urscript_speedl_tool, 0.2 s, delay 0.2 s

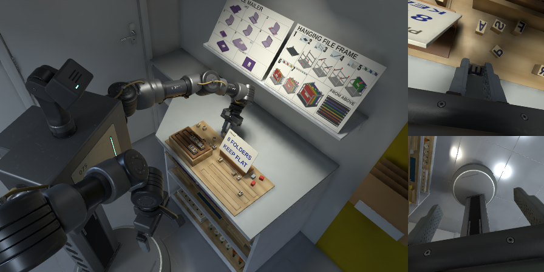R -111 789 373, 0 100 0, -33 0 -94, 110. L 150 1139 1082, -29 91 -29, -67 2 74, 22. Camera 1223, 2 73 68, 100 -3 0

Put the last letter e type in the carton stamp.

speedl(in_tool([0.000, 0.000, 0.000, 0.00, 0.00, 0.00]), a=5) # right
rq_move(0) # right
speedl(in_tool([0.140, 0.093, -0.012, -0.51, 0.06, 1.40]), a=5) # left
rq_move(219) # left
